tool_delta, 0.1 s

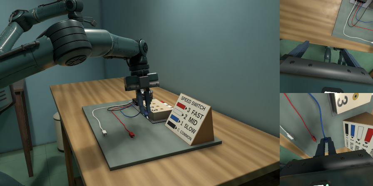R 12 265 734, 12 97 -22, 96 -6 27, 11. L -285 98 1065, 0 100 0, 38 0 -93, 110. Base. Camera 354, -1 27 96, 100 3 0

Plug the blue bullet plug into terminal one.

R517508486500518504489 L500500500 B500500500
